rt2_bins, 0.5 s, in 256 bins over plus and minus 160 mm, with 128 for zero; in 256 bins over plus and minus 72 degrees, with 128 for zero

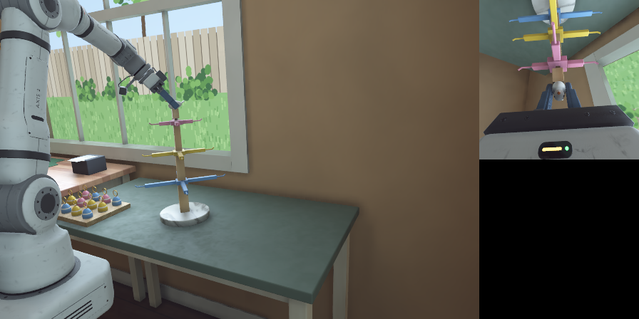R 619 56 404, 45 -45 -77, 70 71 0, 24. Camera -278 -691 487, 84 48 -24, 48 -88 -5

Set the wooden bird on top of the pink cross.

0 128 128 118 128 128 128 217
